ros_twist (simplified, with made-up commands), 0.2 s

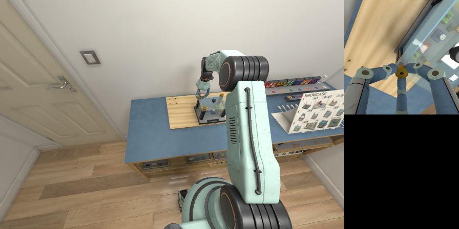R 627 -85 169, -1 0 -100, -100 -8 1, 18, tips 0 -17 146, 15 8 146, -15 9 146. Base. Head -7 53. Camera 42 200 764, 60 -8 -80, -13 -99 0

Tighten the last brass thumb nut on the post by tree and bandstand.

twist: {linear: {x: 0.000, y: 0.000, z: 0.000}, angular: {x: 0.00, y: 0.00, z: 0.00}}
gripper: {position: 0.003}
thumb: {thumb_x: 0.000, thumb_y: -0.013, thumb_z: 0.007}
index: {index_x: 0.019, index_y: 0.012, index_z: 0.011}
middle: {middle_x: -0.015, middle_y: 0.013, middle_z: 0.012}
cmd_vel: {linear: {x: 0.000, y: 0.000}, angular: {z: 0.00}}
head: {pan: 0.00, tilt: 0.00}
